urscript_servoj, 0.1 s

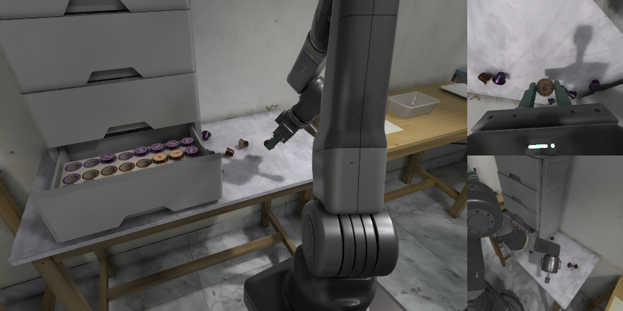R joints 27 30 101 48 36 -94, 489 -160 74, 51 23 -83, -48 88 -5, 36. Torso joints 324. Base. Camera -117 287 536, 74 -37 -57, -45 -89 -1
servoj([0.4734, 0.5240, 1.7712, 0.8409, 0.6259, -1.6359])
rq_move(171)
set_torso([0.324])
set_base([0.000, 0.000, 0.0000])

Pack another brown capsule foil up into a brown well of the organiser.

servoj([0.2740, 0.4077, 1.8155, 0.5393, 0.5839, -1.3178])
rq_move(175)
set_base([0.000, 0.000, -0.0001])
